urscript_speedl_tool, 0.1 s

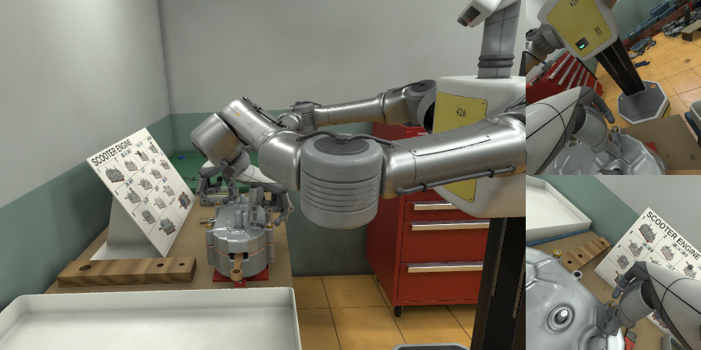R -129 349 893, 0 100 0, -99 0 -12, 9, tips 17 32 123, 18 69 123, 7 47 78, -11 43 70. L 2 350 749, 0 100 0, -95 0 -31, 8, tips 17 -33 122, 19 -69 123, 7 -47 78, -10 -44 69. Base. Camera 1243, -1 30 96, 100 4 0

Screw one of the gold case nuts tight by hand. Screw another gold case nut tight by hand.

speedl(in_tool([0.003, 0.000, 0.004, 0.01, -0.01, -1.79]), a=5) # right
rq_move(233) # right
set_thumb([0.000, 0.000, 0.000]) # right
set_index([0.000, 0.000, 0.000]) # right
set_middle([0.000, 0.000, 0.000]) # right
set_ring([0.000, 0.000, 0.000]) # right
speedl(in_tool([-0.001, -0.001, -0.004, 0.00, 0.02, -1.45]), a=5) # left
rq_move(236) # left
set_thumb([0.000, 0.000, 0.000]) # left
set_index([0.000, 0.000, 0.000]) # left
set_middle([-0.001, 0.001, 0.009]) # left
set_ring([0.000, 0.000, 0.000]) # left
set_base([0.000, 0.000, 0.00])
